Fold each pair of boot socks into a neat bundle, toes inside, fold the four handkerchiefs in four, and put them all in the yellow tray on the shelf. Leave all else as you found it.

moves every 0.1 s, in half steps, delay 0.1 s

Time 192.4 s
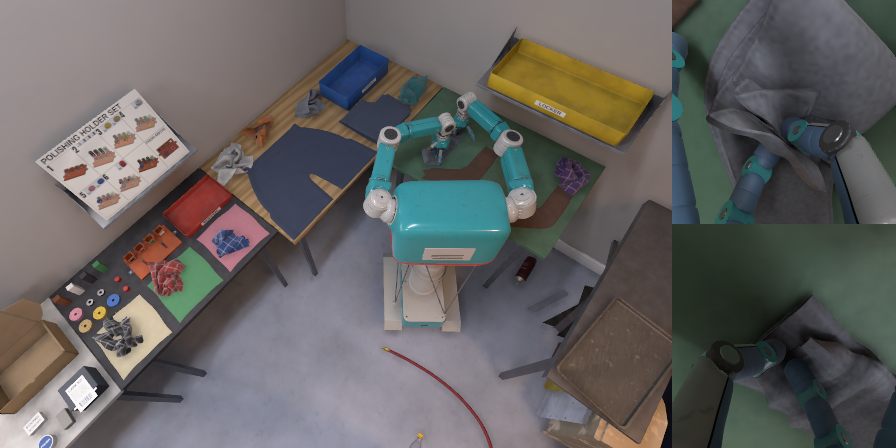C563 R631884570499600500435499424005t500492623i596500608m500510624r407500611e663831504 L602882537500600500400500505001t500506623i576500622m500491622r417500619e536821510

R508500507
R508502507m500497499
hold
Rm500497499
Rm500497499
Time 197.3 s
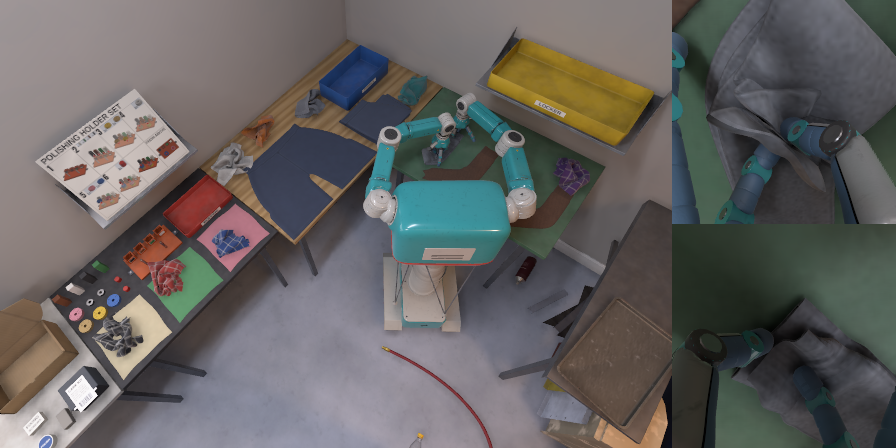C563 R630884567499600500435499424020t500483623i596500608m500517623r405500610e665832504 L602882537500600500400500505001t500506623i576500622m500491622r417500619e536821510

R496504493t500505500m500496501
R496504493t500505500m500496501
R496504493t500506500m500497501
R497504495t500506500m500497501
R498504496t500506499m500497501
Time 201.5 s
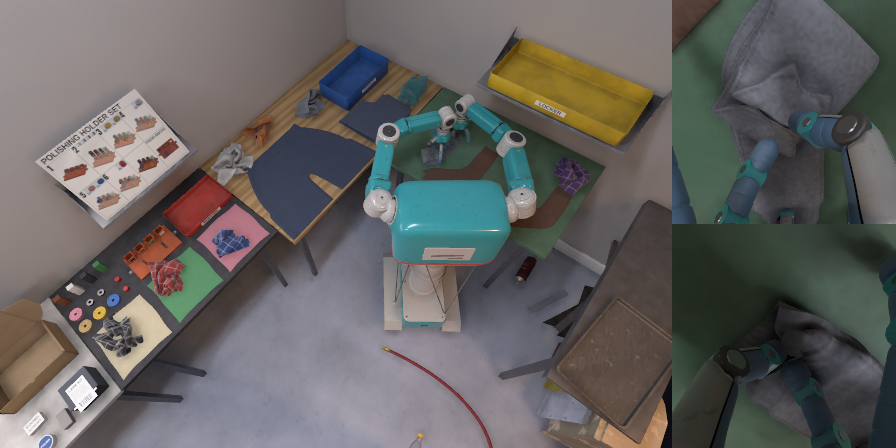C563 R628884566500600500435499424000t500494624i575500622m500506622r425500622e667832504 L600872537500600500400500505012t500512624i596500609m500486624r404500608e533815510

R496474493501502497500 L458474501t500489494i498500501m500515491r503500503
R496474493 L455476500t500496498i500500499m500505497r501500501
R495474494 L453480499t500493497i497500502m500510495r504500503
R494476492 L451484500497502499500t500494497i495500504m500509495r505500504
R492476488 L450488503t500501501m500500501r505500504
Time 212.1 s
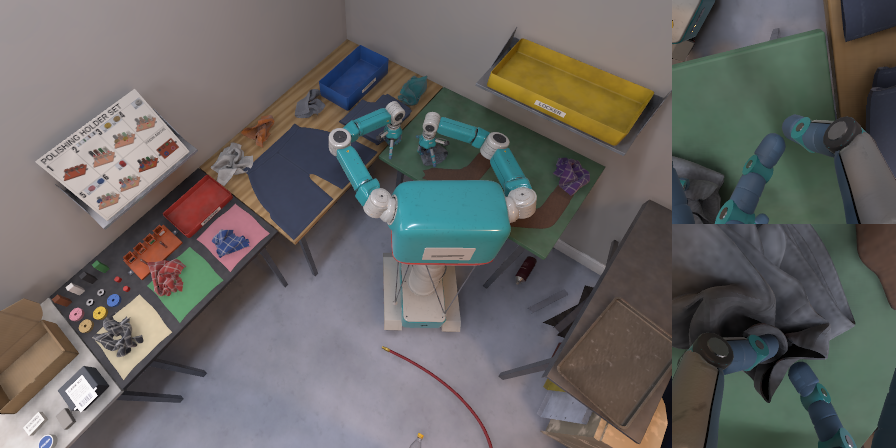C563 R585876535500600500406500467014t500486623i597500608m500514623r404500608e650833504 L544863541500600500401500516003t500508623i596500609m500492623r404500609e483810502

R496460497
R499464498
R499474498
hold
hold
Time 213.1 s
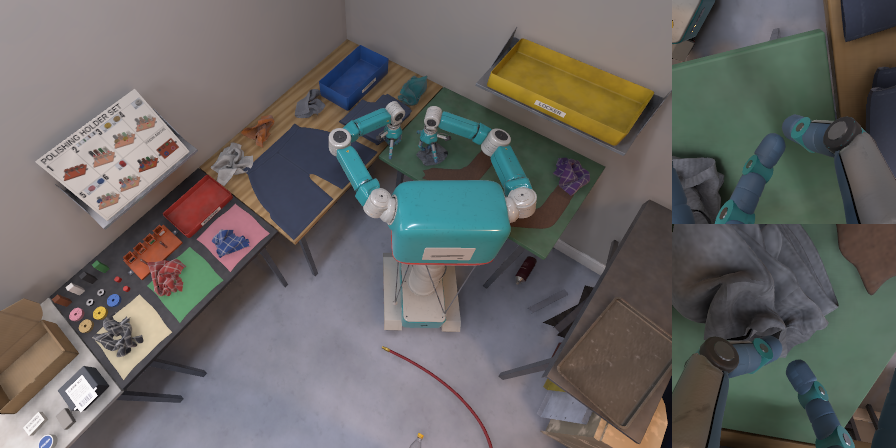C563 R586868535500600499406500467008t500490623i597500608m500511624r404500608e650828505 L544863541500600500401500516003t500508623i596500609m500492623r404500609e483810502

R555492488t500503499i499500500m500495498r501500500
R562492485500494500500t500506497i498500502m500491495r503500503
R568494484500494500500t500500501i494500505m500500501r505500504e573496494
R572494482500494500500i496500503r505500504e576482491
R572494482500494500500t500498502i503500497m500505503r497500497e576486486
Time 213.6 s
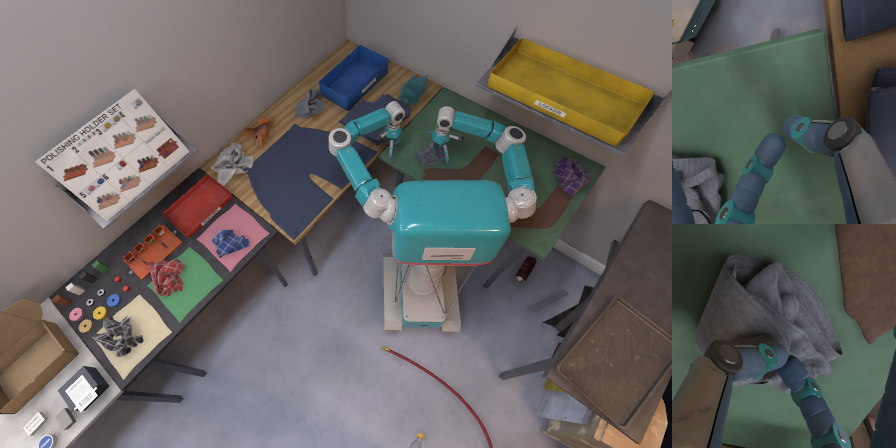C563 R600866532500600500407500463000t500494621i593500612m500504620r407500611e667825505 L544864541500600500401500516003t500508623i596500609m500492623r404500609e483810502

R572496482500494500500m500504502e568496484
R571500480499494498500
R569498481500492500500
R569500481500492500500
R565500483500492500500
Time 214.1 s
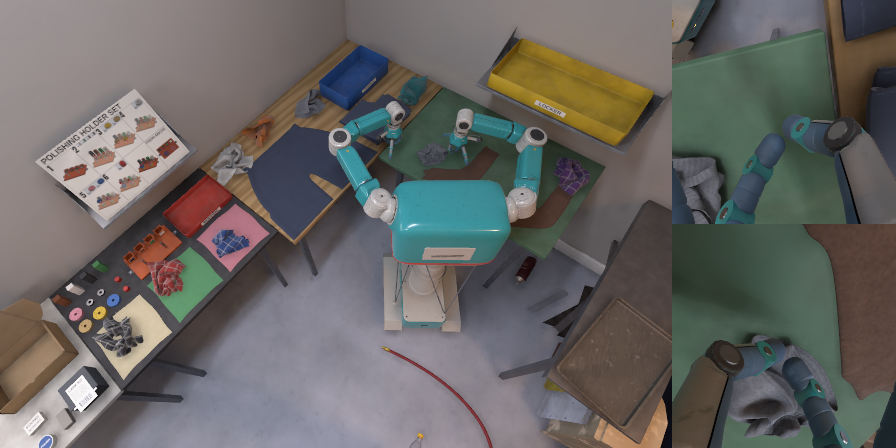C563 R620866527500600501409500458003t500491623i595500609m500508623r405500609e686824500 L544863540500600500401500516003t500508623i596500609m500492623r404500609e483810502

R556500483499494498500
R544500485499494498500
R529498490500496500500
R517500494
R509498496
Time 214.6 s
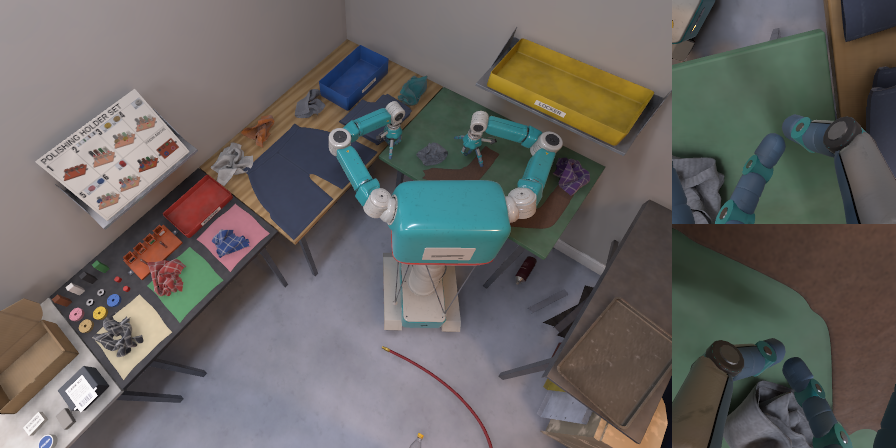C563 R633867524500600501412500452003t500491623i596500609m500508623r404500609e698825493 L544863540500600500401500516003t500508623i596500609m500492623r404500609e483810502

hold
hold
hold
R496498502500498500500
R490498507500494500500
R482498513500490500500
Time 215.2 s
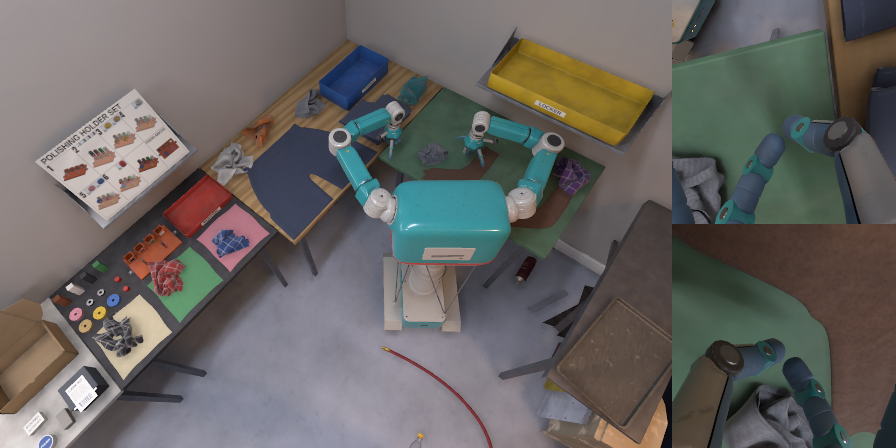C563 R634867523500600501412500452003t500491623i596500609m500508623r404500609e699825493 L544863540500600500401500516003t500508623i596500609m500492623r404500609e483810502

R474496520500488500500
R466496526500484500500
R459498530500480500500
R455498531500478500500
R455498531500476500500
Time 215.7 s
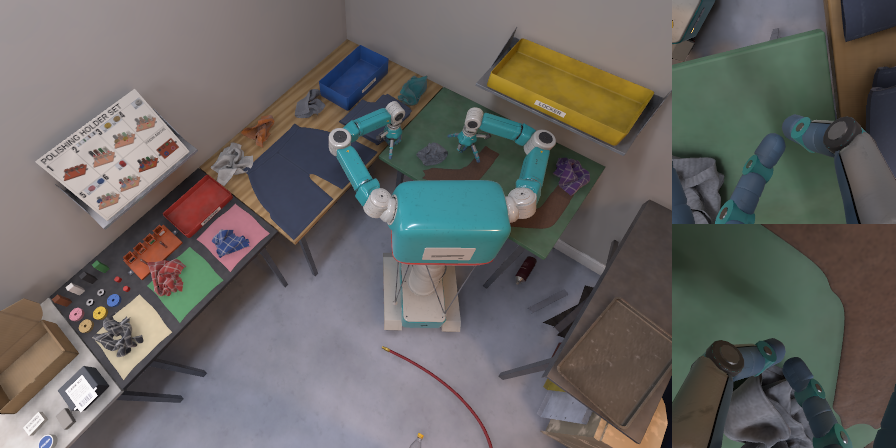C563 R626867530500600500419500441003t500491623i596500609m500508623r404500609e691825498 L544863541500600500401500516003t500508623i596500609m500492623r404500609e483810502

R455498531500476500500
R453498531502478499500
R450500530502478499500
R448502531500480500500
R447510529500480500500
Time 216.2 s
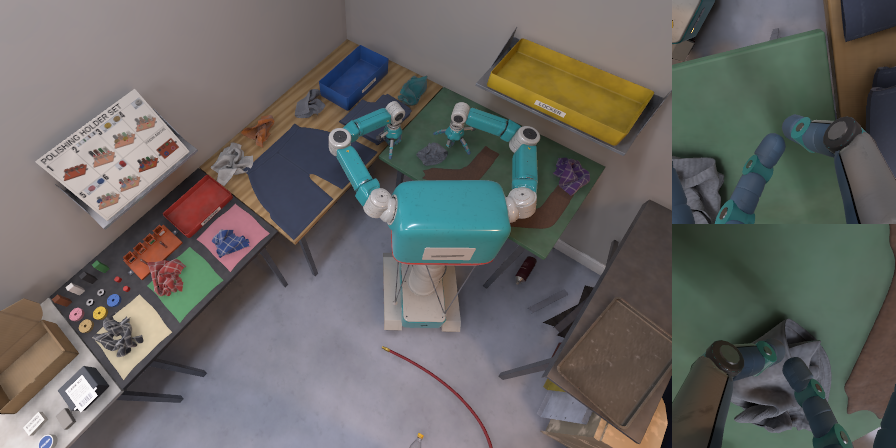C563 R614868538500600500434500425003t500491623i596500609m500508623r404500609e676824503 L544863541500600500401500516003t500508623i596500609m500492623r404500609e483810502

R449516523502482499500
R467524514502486499500
R485530505501492502500
R496534500
R499534498
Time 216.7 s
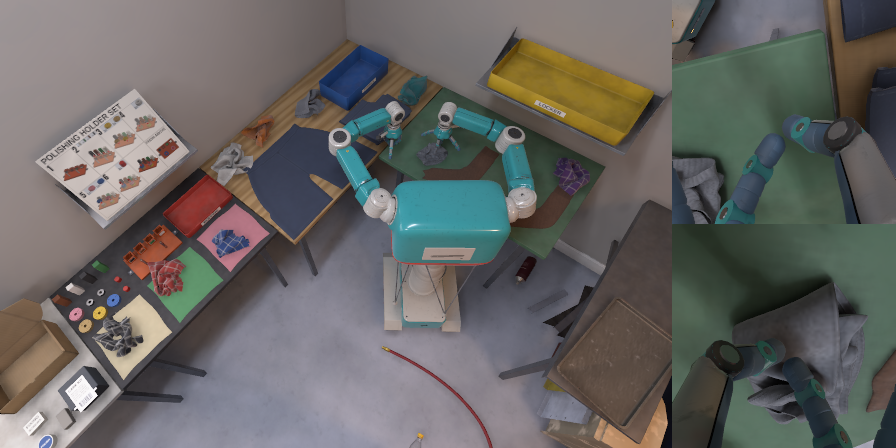C563 R604873544500600500445500416003t500491623i596500609m500508623r404500609e664827505 L544863540500600500401500516003t500508623i596500609m500492623r404500609e483810502

R501526497
R501516497
hold
hold
hold
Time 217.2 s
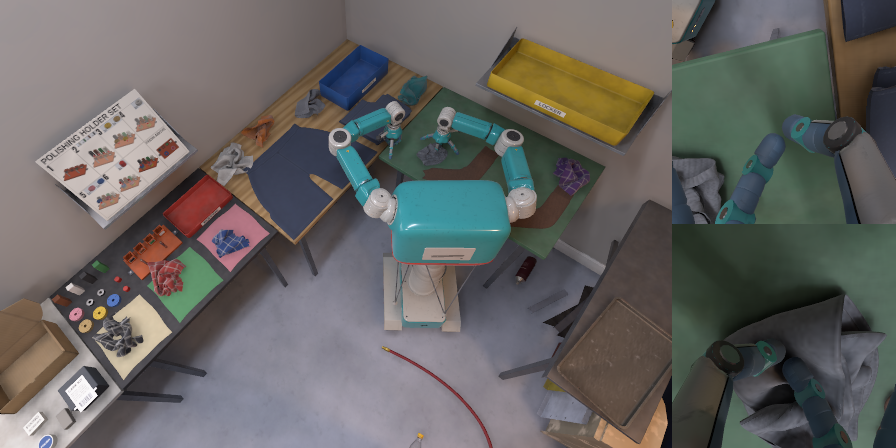C563 R604880544500600500445500416003t500492623i596500609m500508623r404500609e664830504 L544863541500600500401500516003t500508623i596500609m500492623r404500609e483810502

hold
R499500498m500501500
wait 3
R501500497
hold
R500502500
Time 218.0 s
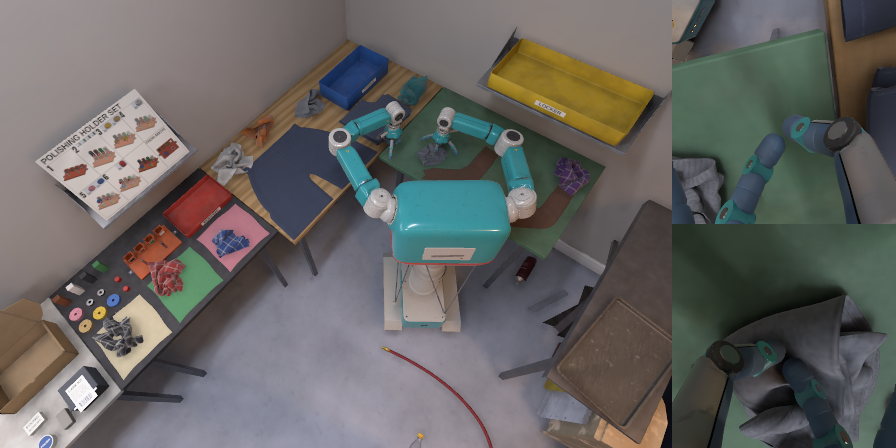C563 R603880544500600500445500416003t500492623i596500609m500508623r404500609e664831504 L544863541500600500401500516003t500508623i596500609m500492623r404500609e483810502

Rm500502501
hold
R501498497
hold
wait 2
R498498496t500490500m500511501
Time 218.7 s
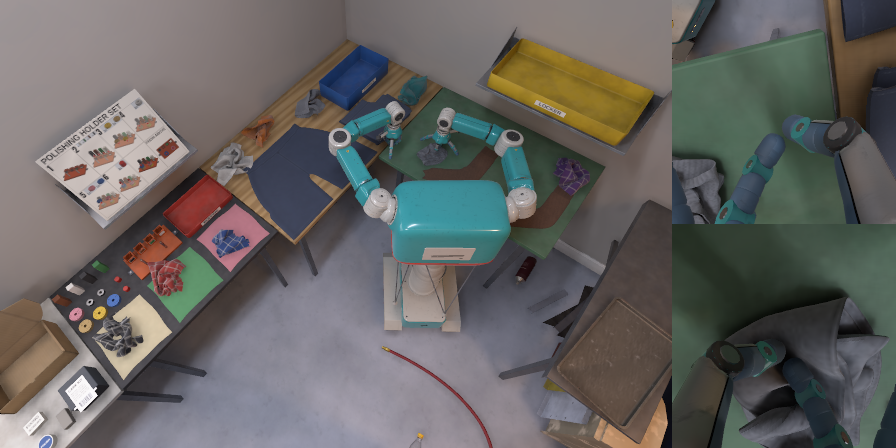C563 R604881544500600500445500416003t500492623i596500609m500508623r404500609e664831504 L544863541500600500401500516003t500508623i596500609m500492623r404500609e483810502

R496500493t500479499m500522501
R496500491t500473498m500534499
R495500489t500473499m500541496
R495500489t500479500m500542493
R496500491500498500500t500488501m500533493
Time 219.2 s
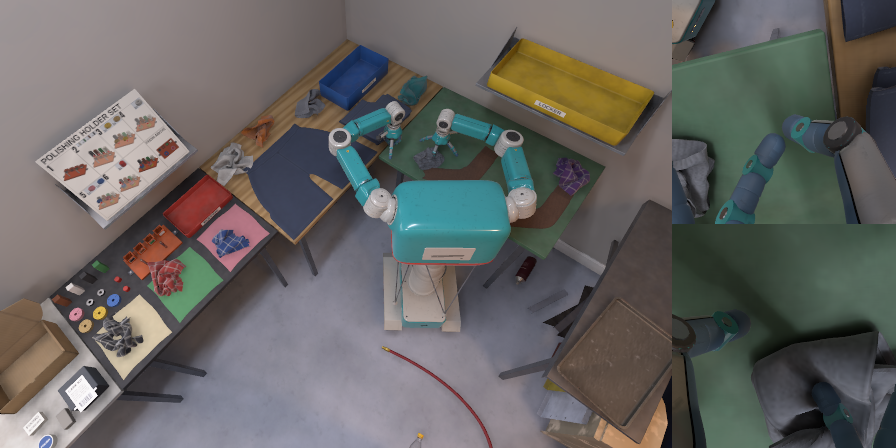C563 R603881542500600500445500416069t500461622i596500609m500543621r404500609e664831504 L544863541500600500401500516003t500508623i596500609m500492623r404500609e483810502

R496498493m500521495
R496498493m500509498
R496500493m500500501
R496500493m500495503
R496500493m500491504
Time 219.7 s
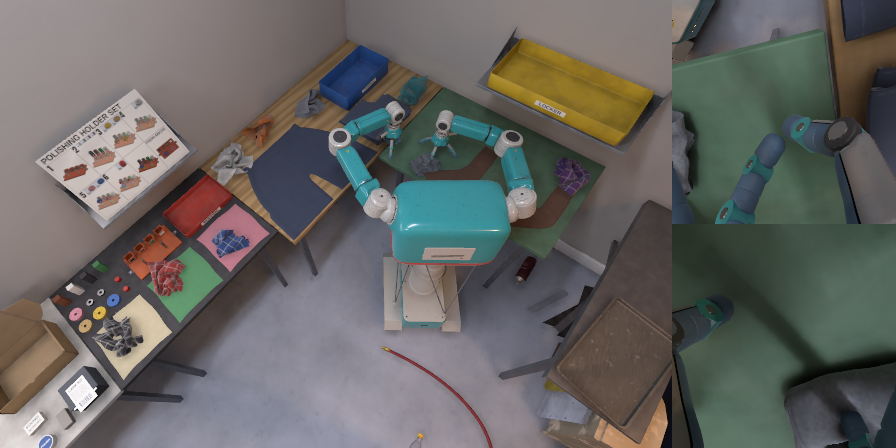C563 R602882541500600500446500416101t500452623i596500609m500567617r404500609e664832504 L544863541500600500401500516003t500508623i596500609m500492623r404500609e483810502

R496502493m500489505
R496502493m500487504
R496502493m500487504
R496500493m500487503
R497500495m500488502
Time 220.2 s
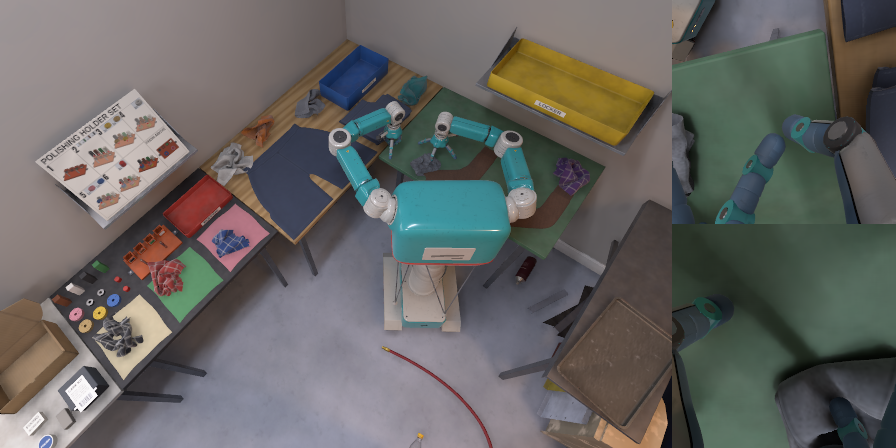C563 R600882539500600499446499416089t500452623i596500609m500555622r404500609e664832504 L544863540500600500401500516003t500508623i596500609m500492623r404500609e483810502

R497502495m500488501
R497502495m500489501
R499502494
R500502496
R500502496m500494500
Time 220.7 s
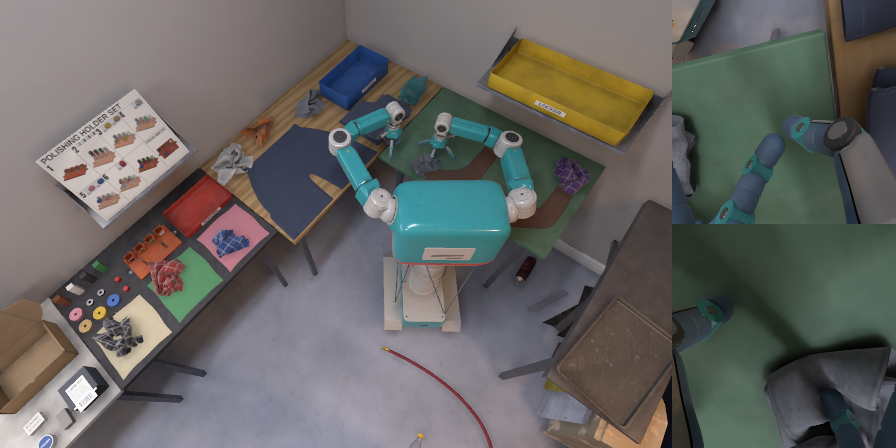C563 R599882538499600499446499416080t500452623i596500609m500546624r404500609e664832504 L544863540500600500401500516003t500508623i596500609m500492623r404500609e483810502

R497500495m500495500
R497502495m500497500
R497500495
R498500492m500500501
R496500493m500502500
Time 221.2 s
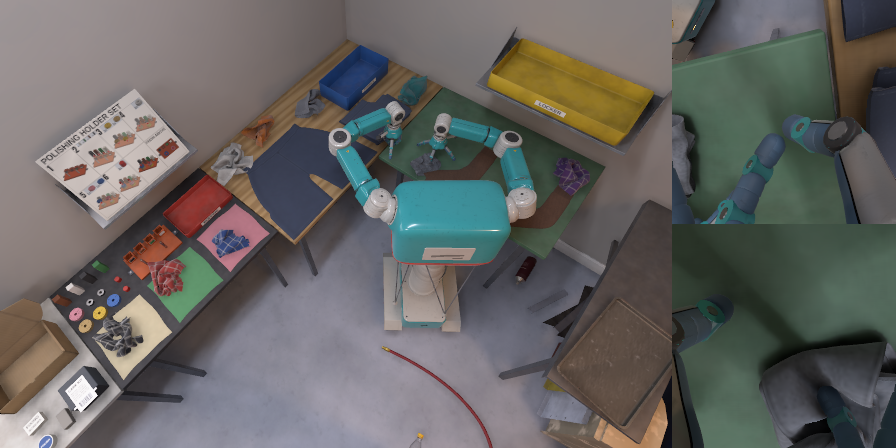C563 R599882536500600499446499416076t500452623i596500609m500542623r404500609e663832504 L544863540500600500401500516003t500508623i596500609m500492623r404500609e483810502

Rm500504500
Rm500506500
Rm500507500
Rm500507500
Rm500507500
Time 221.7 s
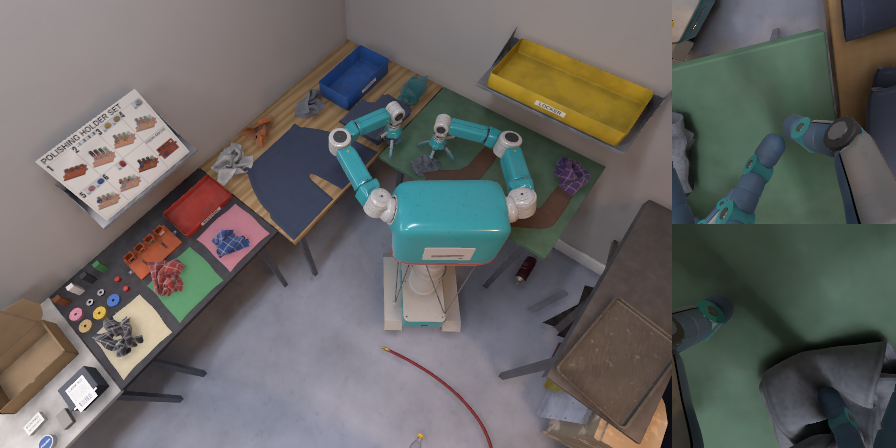C563 R598882536500600499446499416078t500452623i596500609m500544623r404500609e663832504 L544863540500600500401500516003t500508623i596500609m500492623r404500609e483810502

Rm500507501
hold
R501500497m500505501
hold
hold
hold
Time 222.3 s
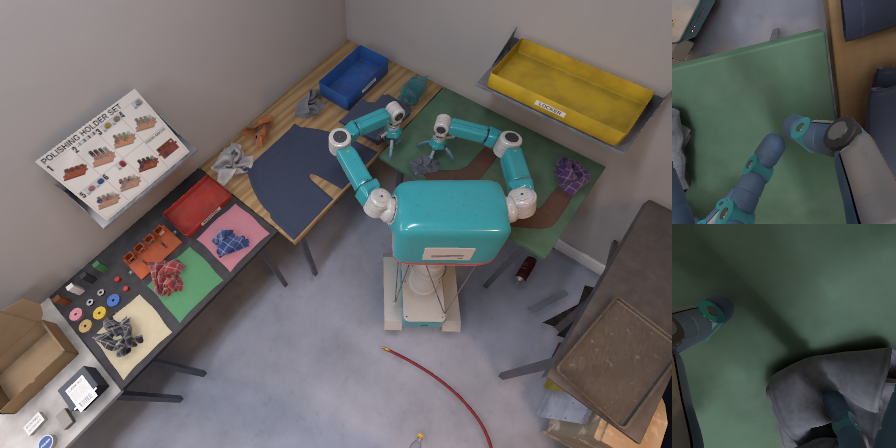C563 R598882536500600499446499416083t500452623i596500609m500549623r404500609e663832504 L544863540500600500401500516003t500508623i596500609m500492623r404500609e483810502

hold
R501500502m500502500
R501500506
R503500510
R505500513
R505500518m500498500
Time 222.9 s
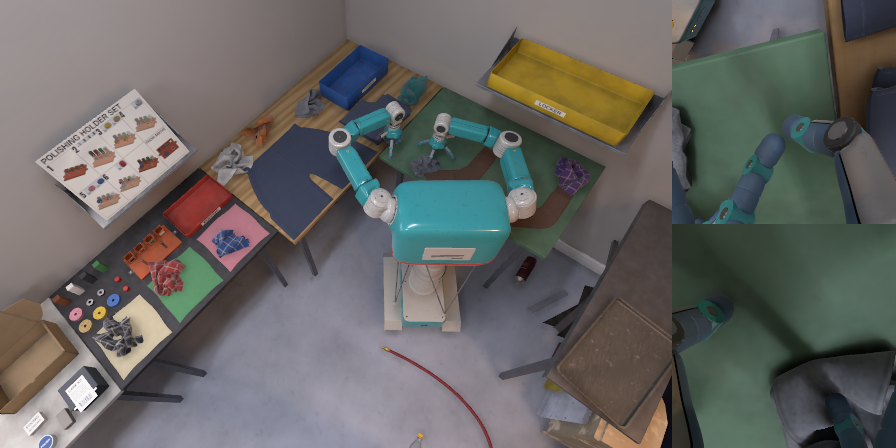C563 R599882537500600499446499416087t500452623i596500609m500552623r404500609e663832504 L544863540500600500401500516003t500508623i596500609m500492623r404500609e483810502

R505500520m500496500
R505500520m500495500
R505498520m500494501
R504498521m500494501
R504500521m500494501
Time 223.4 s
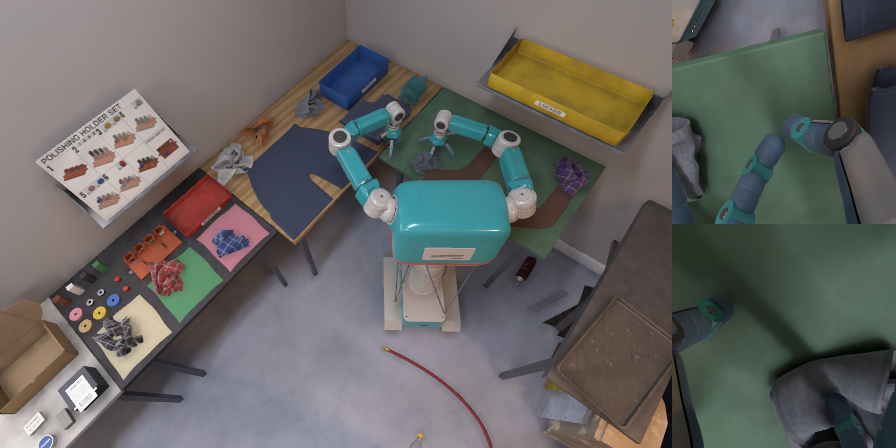C563 R600882542500600499446499416085t500452623i596500609m500551623r404500609e661832504 L544863540500600500401500516003t500508623i596500609m500492623r404500609e483810502

R505500520m500494500
R506498521
R506500521m500494500
R505500520
R505500520m500496501
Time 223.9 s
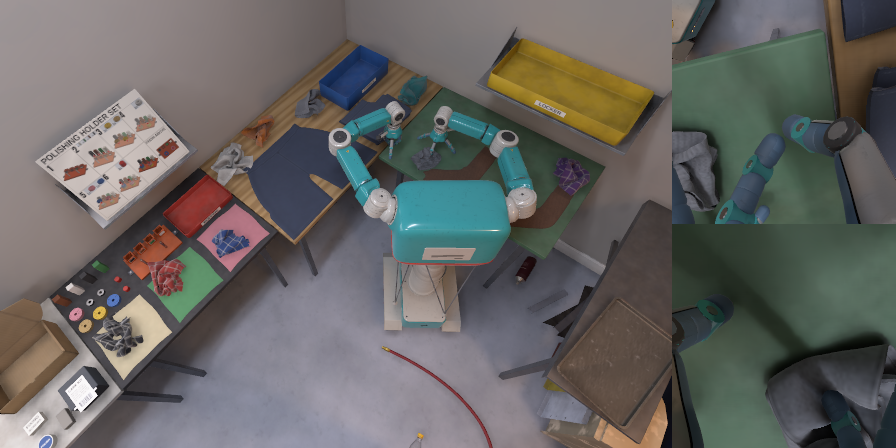C563 R601882548499600499446499416082t500452623i596500609m500547623r404500609e659831505 L544863540500600500401500516003t500508623i596500609m500492623r404500609e483810502

R505500520
R505500520
R505500520
R506500521m500497500
R506500521
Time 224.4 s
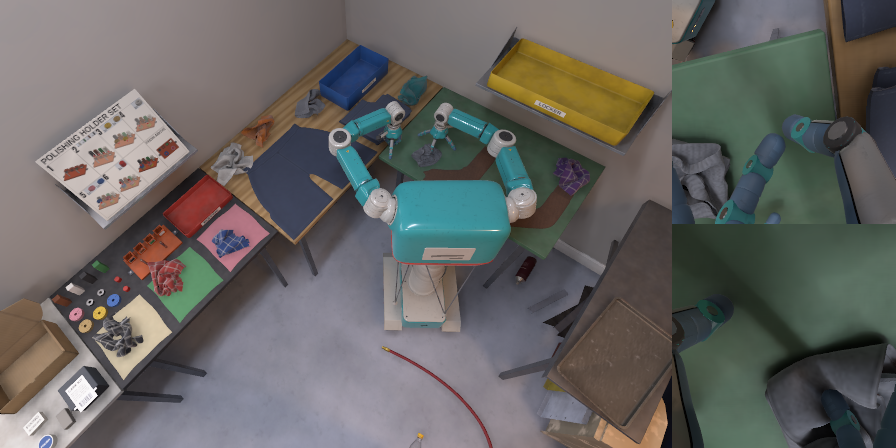C563 R602882552499600499446499416081t500452623i596500609m500547623r404500609e656831505 L544863540500600500401500516003t500508623i596500609m500492623r404500609e483810502

R505498518
R504498516m500498500
R504500512
R504500507
R503500505m500499501
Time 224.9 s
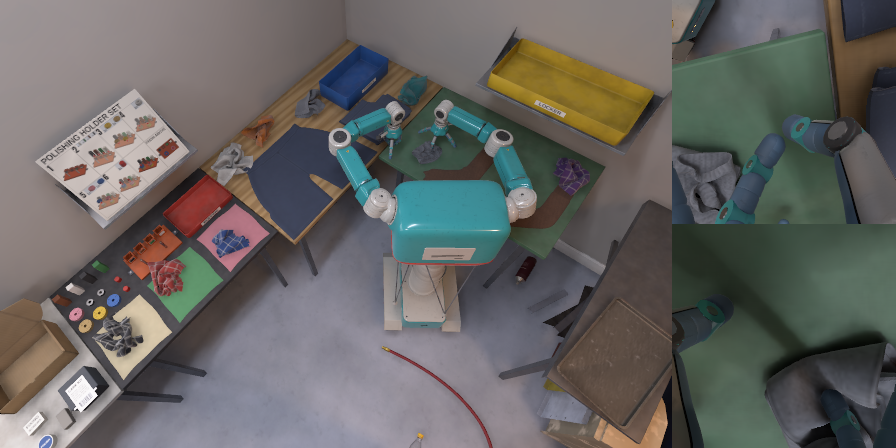C563 R603882557499600499446499416081t500452623i596500609m500547623r404500609e653830505 L544863540500600500401500516003t500508623i596500609m500492623r404500609e483810502

hold
R500500500
hold
R499498498500500500500m500498500
R500490500502500499500
R501478502
R504468503
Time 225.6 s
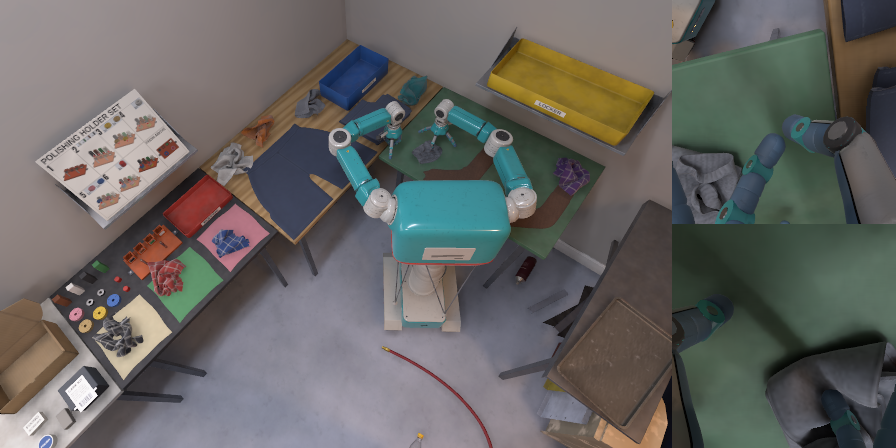C563 R603882557499600498446498416082t500452623i596500609m500547623r404500609e653829505 L544863540500600500401500516003t500508623i596500609m500492623r404500609e483810502

R504462503
R504464503m500501500
R504472504
R505482502
hold
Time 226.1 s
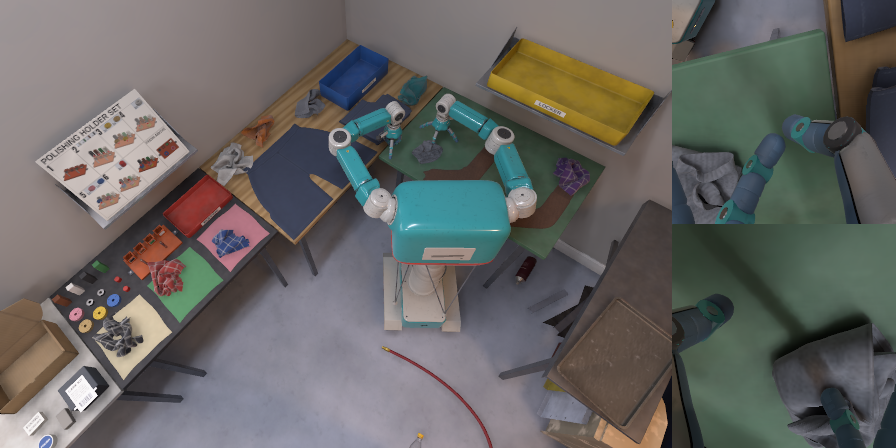C563 R604874558500600500446500416081t500452623i596500609m500547623r404500609e653825505 L544863540500600500401500516003t500508623i596500609m500492623r404500609e483810502

hold
R499496498t500501500m500499500
Rt500505500m500495500
R498496496
R497494495496500502500t500505500m500495500
R497494495495500503500t500505500m500495500
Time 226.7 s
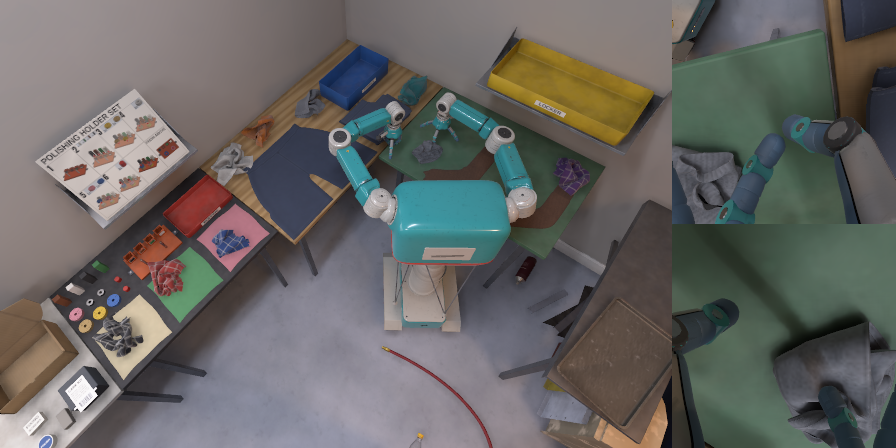C563 R604873558500600499446499416073t500456623i596500609m500543623r404500609e653825505 L544863541500600500401500516003t500508623i596500609m500492623r404500609e483810502

R496492493495500503500t500505500m500495500
R495492489493500504500t500505500m500495500
R495492489492500506500t500505500m500495500
R495494489492500506500t500505500m500494500
R497494490493500504500t500505500m500494500
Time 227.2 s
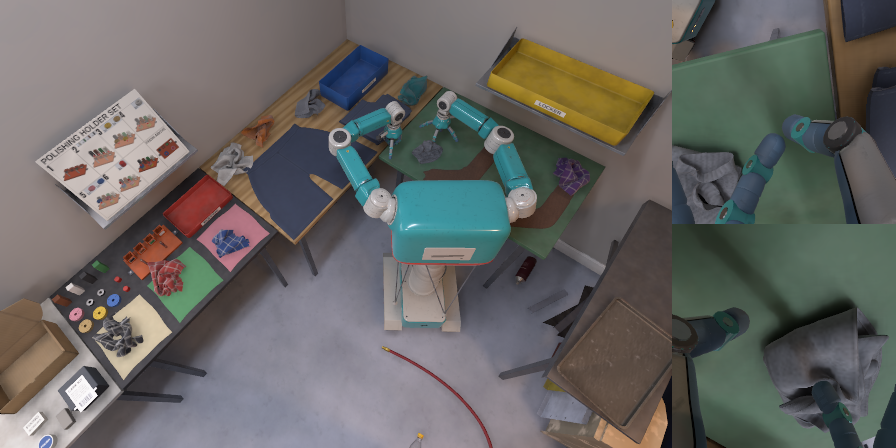C563 R603872556496600493446492416061t500463623i596500609m500537624r404500609e652825505 L544863540500600500401500516003t500508623i596500609m500492623r404500609e483810502

R496494491493498504500t500505500m500494500
R495494489493498504500t500505500m500494500
R495496489491500504500t500505500m500494500
R496496491492500506500t500505500m500494500
R496496493492500506500t500505500m500494500
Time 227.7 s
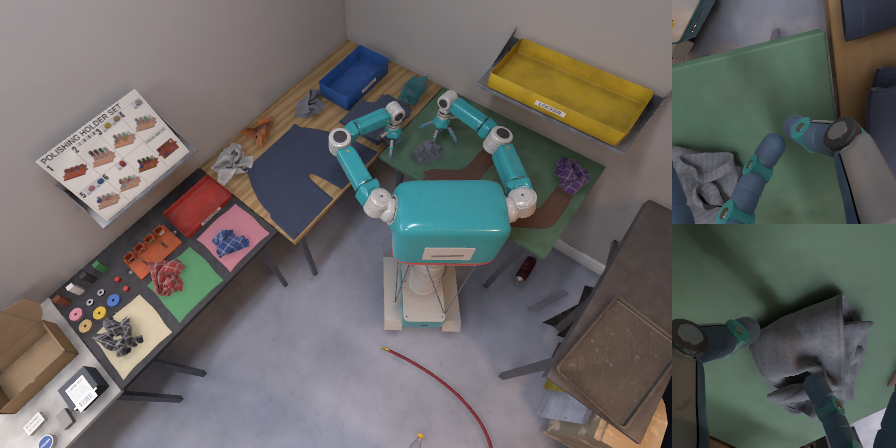C563 R601871554492599485447483417042t500472623i596500609m500528624r404500609e651825505 L544863541500600500401500516003t500508623i596500609m500492623r404500609e483810502

R498496492493500504500t500505500m500494500
R496496493493500504500t500505500m500494499
R496496493492500506500t500505500m500494499
R496496493492498506500t500505500m500494500
R496496493493498504500t500505500m500495500
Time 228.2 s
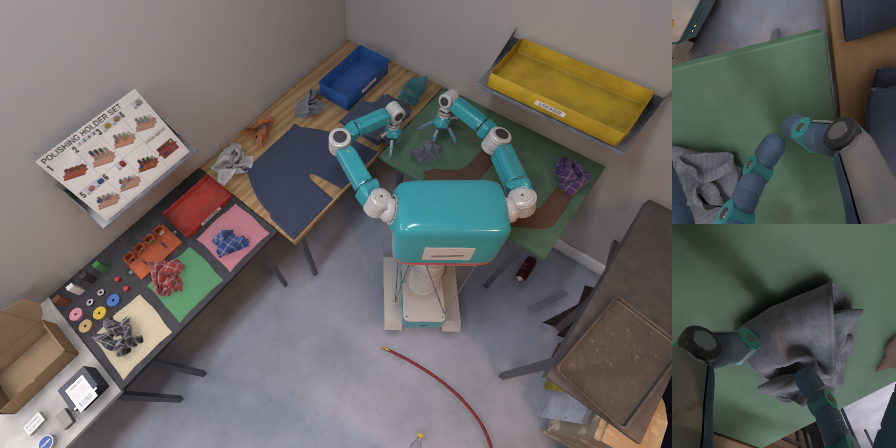C563 R600871552486597478449474418026t500480623i596500609m500519623r404500609e649825505 L544863541500600500401500516003t500508623i596500609m500492623r404500609e483810502

R495496494493500504500t500505500m500495500
R497496495491500504500t500505500m500495500
R499498494494500505500t500505500m500495500
R496500493496500504500t500505500m500495500
R497502495t500502500m500498499
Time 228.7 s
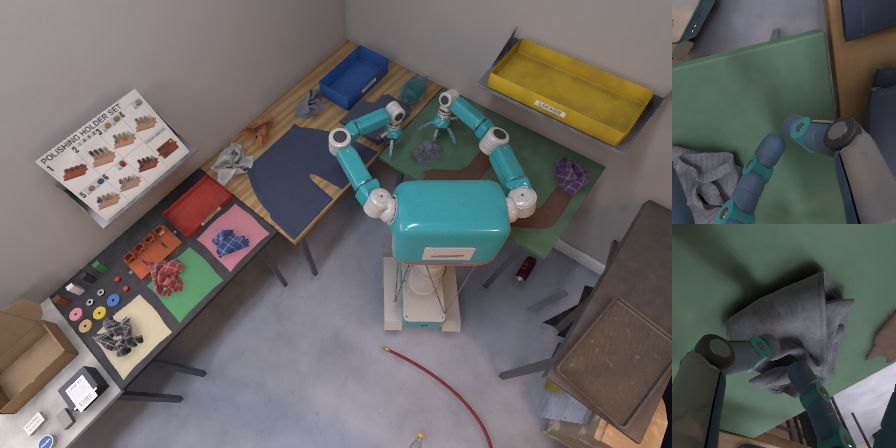C563 R599871551483594472451467420011t500488623i596500609m500512623r404500609e647826504 L544863541500600500401500516003t500508623i596500609m500492623r404500609e483810502

R496506496t500507497i499500501m500489495r501500501
R496512496t500502500i501500500m500498500r499500500
R497516495t500506497i499500501m500492496r501500501
R497518495t500510494i495500504m500486491r504500504
R497522495t500498501i501500499m500503502r499500500
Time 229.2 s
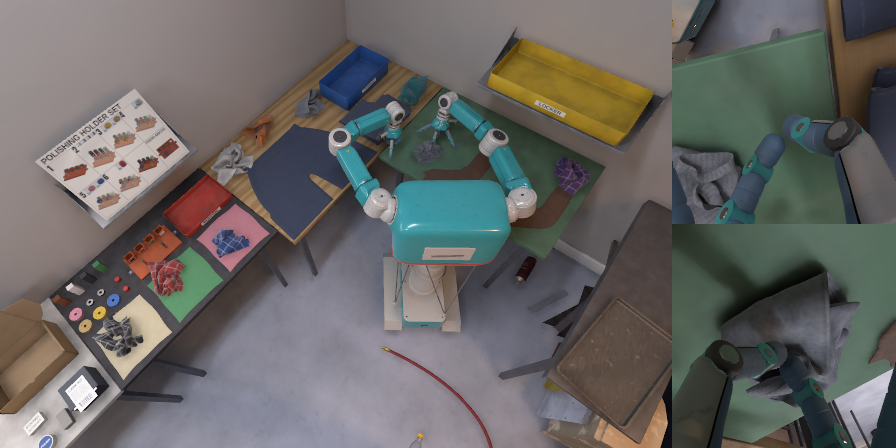C563 R599873550482594471451466420000t500493622i596500609m500506621r404500609e647828504 L544863541500600500401500516003t500508623i596500609m500492623r404500609e483810502

R498522496i502500498
R498520496i505500496
R501516497t500499501
R501510497
R501504497
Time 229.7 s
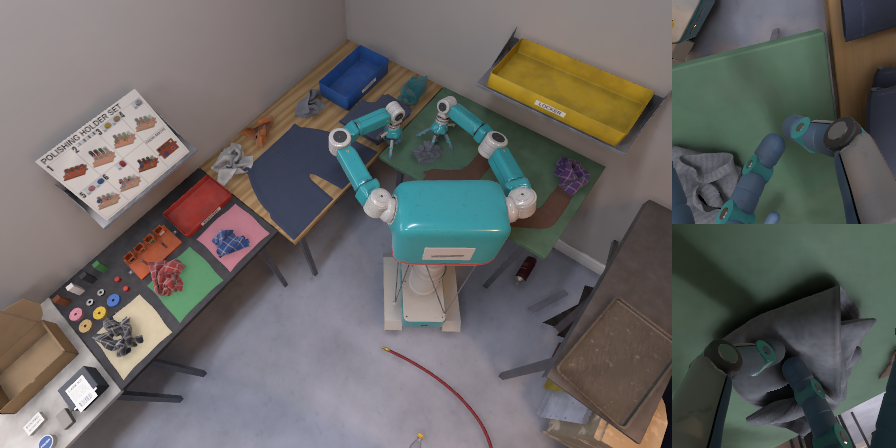C563 R598880549482594471451466420004t500491623i595500610m500508623r405500609e647831504 L544863541500600500401500516003t500508623i596500609m500492623r404500609e483810502

hold
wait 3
R499500498
R498502496
R498504496
R498504496
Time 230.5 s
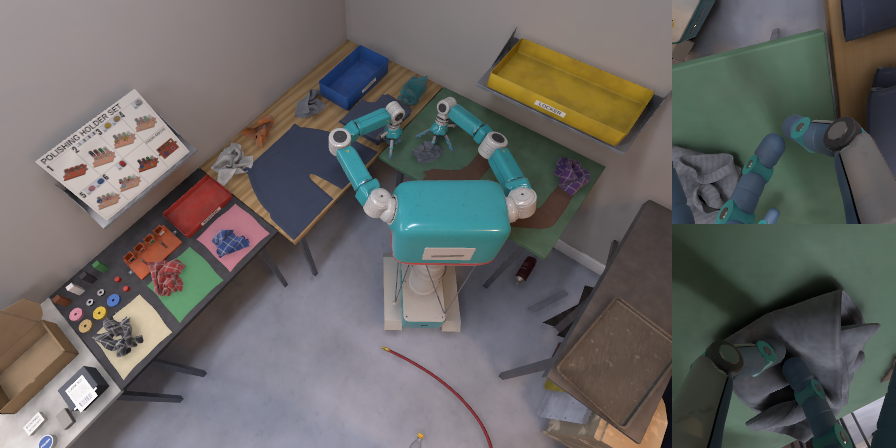C563 R598881549482594471451466420003t500492623i596500609m500508623r405500609e648832504 L544863541500600500401500516003t500508623i596500609m500492623r404500609e483810502

R498504496
R498504496
R500504496t500499501
hold
R498502496t500498501
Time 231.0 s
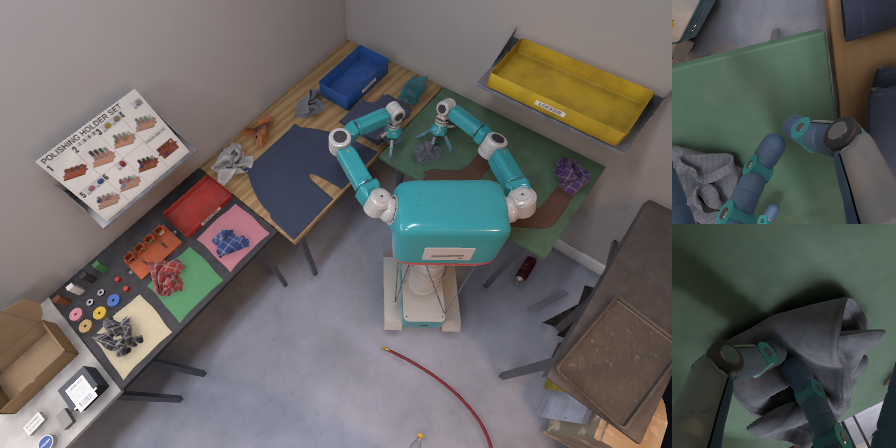C563 R598882549482594471451466420002t500493622i596500609m500508623r405500609e648833504 L544863540500600500401500516003t500508623i596500609m500492623r404500609e483810502

Rt500497501
hold
R501502497t500496502
R501504497
Rt500496502
hold
Rt500495503
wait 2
Rt500494503
R498502496t500490503m500505500
R496502493503500496500t500480502m500515499
R494500487506500495500t500469500m500526498
R495502487508500494500t500463499m500535497
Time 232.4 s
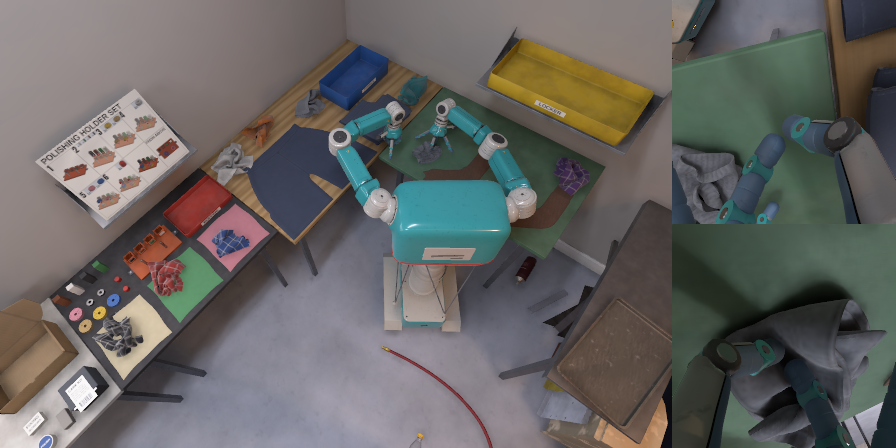C563 R597882548483594472451467420010t500489622i596500609m500512622r405500609e648833504 L544863540500600500401500516003t500508623i596500609m500492623r404500609e483810502

R496502488511500495500t500458496m500541495
R496500491511500495500t500466495m500538494
R498502492509500496500t500476496m500523497
R498502492506500495500t500488498m500500503
R496498493504500496500t500497501m500489506
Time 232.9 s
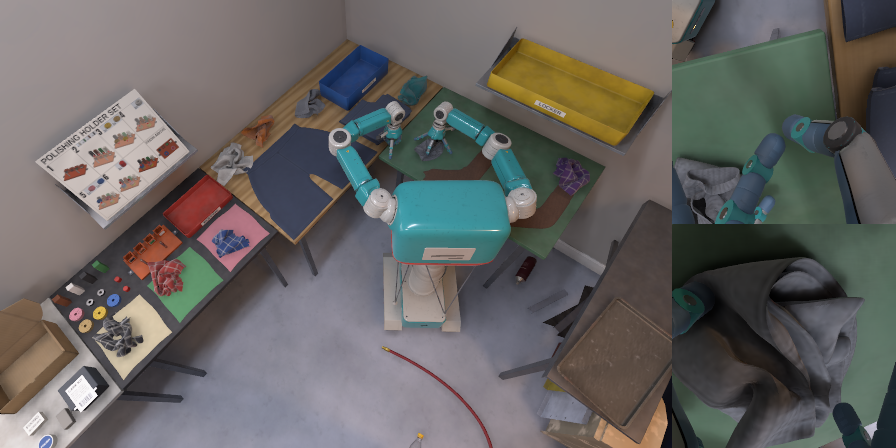C563 R596883546488597481449477417109t500439618i596500609m500561617r405500609e653834504 L544863540500600500401500516003t500508623i596500609m500492623r404500609e483810502

R496496493505500497500t500502503m500487505
R496498491505500497500t500507503
R497498490504500498500t500509503
R496498491504500498500t500506503m500495500r499500499
R496498493504500498500t500516503i499500501m500479498r501500501
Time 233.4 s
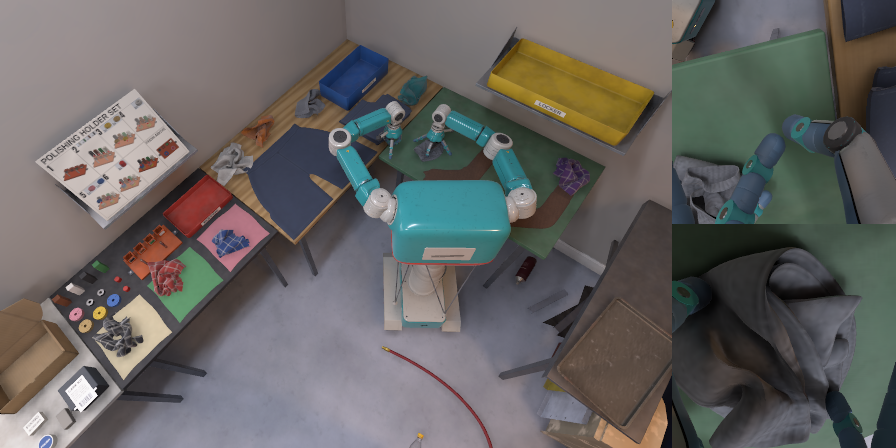C563 R595883544492599485448483416096t500440621i596500609m500550623r405500609e654835504 L544863540500600500401500516003t500508623i596500609m500492623r404500609e483810502

R496498493504500498500t500527499i496500503m500465491r503500503
R496498493t500531495i494500505m500462487r506500505
R496498491502500499500t500519496i495500504m500479493r507500505
R496496491504500498500t500511498i495500504m500492500r506500505
R496496493t500504501i495500504m500501505r505500504
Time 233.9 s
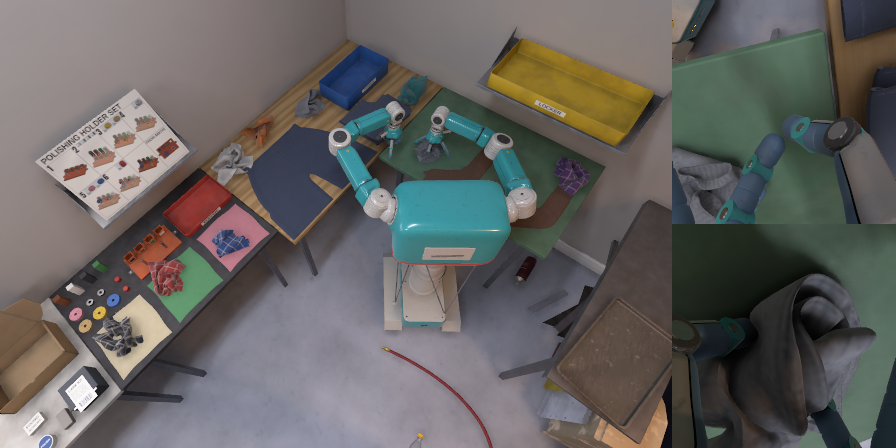C563 R594883543493599488448486416026t500472620i591500613m500512614r410500614e655835504 L544863541500600500401500516003t500508623i596500609m500492623r404500609e483810502

R496496493502500499500t500501501i494500504m500504505r506500504
R496498493502500499500t500500501i497500502m500503504r502500501
R496498493t500501501i500500499m500501503r499500499
R496496493502498499500t500500501i501500499m500501502r494500496
R496496493r492500494
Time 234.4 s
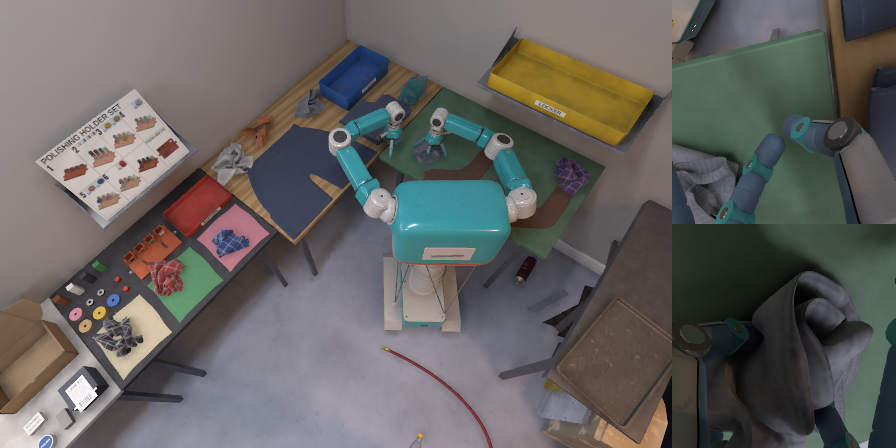C563 R593883541494599490448488415027t500475621i585500618m500515620r418500620e655835504 L544863541500600500401500516003t500508623i596500609m500492623r404500609e483810502

R496498493502500499500i502500499m500501501r492500494
R496498493i504500498r493500495
R496498493502500499500i504500497m500501501r493500495
R497498495502500499500t500500501i504500497m500501501r494500495
R500498496i505500496r496500496
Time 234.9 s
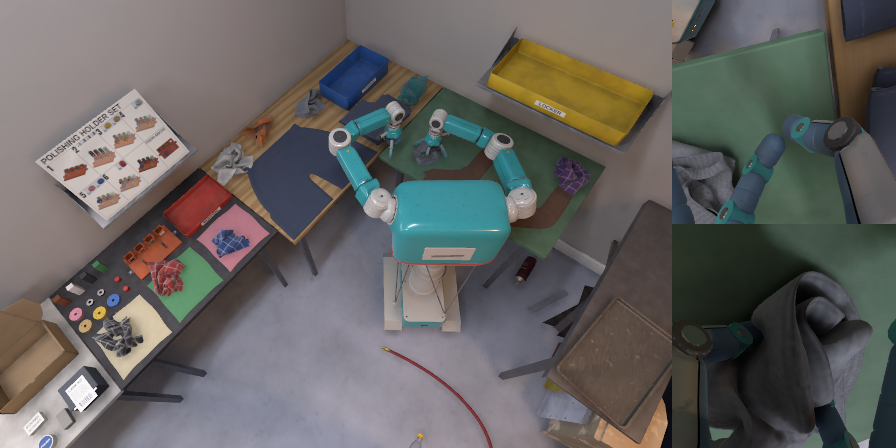C563 R592883540495599491448490415029t500474622i589500614m500517622r410500614e655835504 L544863541500600500401500516003t500508623i596500609m500492623r404500609e483810502

R500498496
Ri505500496r496500497
hold
hold
Rr497500497
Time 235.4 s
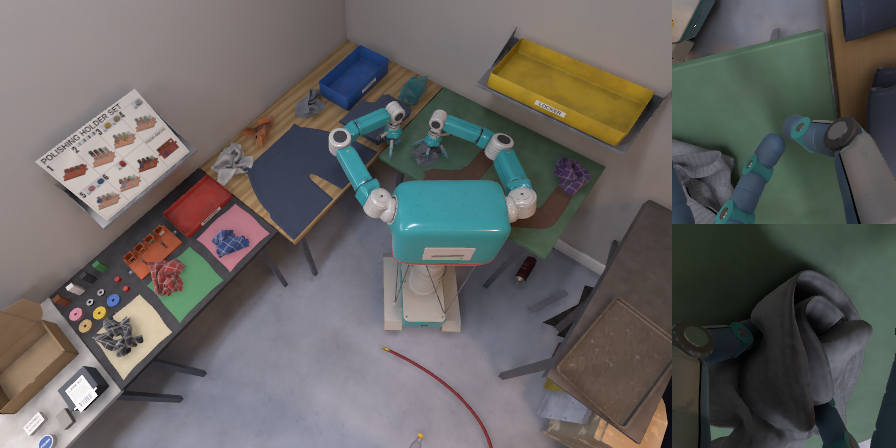C563 R592883539495600492448490415030t500474623i594500610m500517623r408500612e655835504 L544863541500600500401500516003t500508623i596500609m500492623r404500609e483810502

hold
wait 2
Ri501500499
R500496500
R501494502t500498500m500505501
R502494504t500493500i502500498m500514501
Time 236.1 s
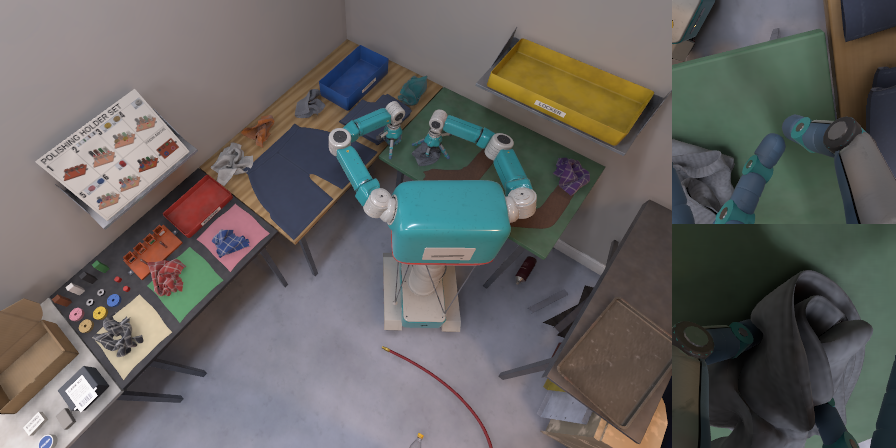C563 R592883539495600492448490415030t500474623i595500610m500517623r408500612e655835504 L544863541500600500401500516003t500508623i596500609m500492623r404500609e483810502

R504494503t500489500m500519501
R504492504m500517500
R504492504m500510500
R504492504
R504492504
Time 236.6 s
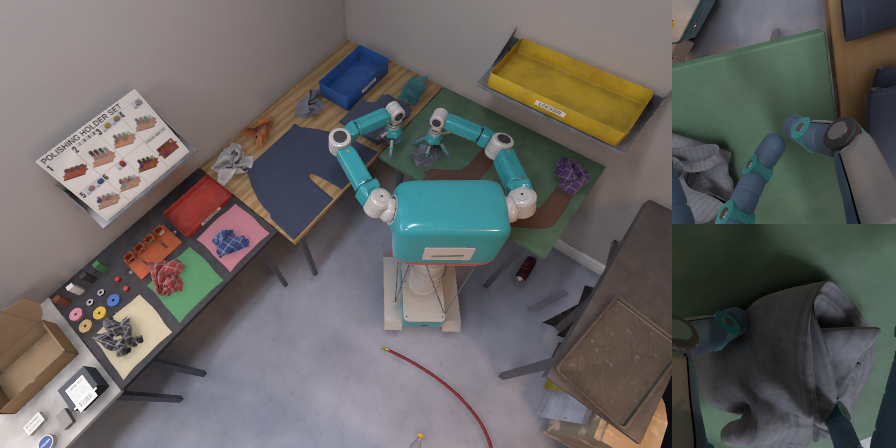C563 R593882541495600492448490415060t500463623i594500610m500536624r408500612e655834504 L544863541500600500401500516003t500508623i596500609m500492623r404500609e483810502

R503492505
R503492505
R504492503
R504494503
R503494501
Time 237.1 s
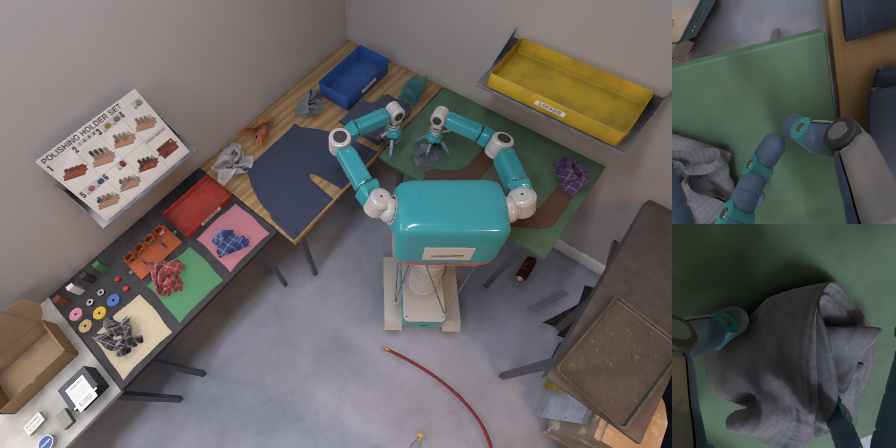C563 R594880542495600492448490415062t500462623i594500610m500538624r408500612e655833504 L544863541500600500401500516003t500508623i596500609m500492623r404500609e483810502

hold
R502494499
hold
R500496500
hold
